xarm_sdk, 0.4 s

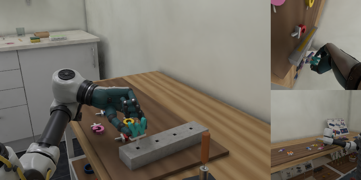R 288 -437 98, -73 -60 -34, 64 -77 0, 19, tips 16 22 124, 15 67 125, 7 45 62, -10 43 56, -22 42 51. Base. Camera -251 -514 399, 93 13 -35, 13 -99 -3
arm.set_servo_cartesian([287.5, -436.6, 97.9, -179.5, 70.3, 40.0])
arm.set_gripper_position(165)
arm.move_thumb(15.7, 22.0, 124.2)
arm.move_index(15.1, 66.5, 125.2)
arm.move_middle(6.6, 44.7, 62.4)
arm.move_ring(-10.0, 43.2, 55.8)
arm.move_little(-21.7, 41.6, 51.3)
base.move(0.0, 0.0, 0.0)

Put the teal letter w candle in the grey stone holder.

arm.set_servo_cartesian([288.7, -436.5, 88.6, -179.2, 70.3, 39.5])
arm.set_gripper_position(29)
arm.move_thumb(16.5, 37.9, 120.7)
arm.move_index(17.4, 50.7, 120.5)
arm.move_ring(-10.3, 42.6, 56.0)
arm.move_little(-21.2, 41.1, 51.7)
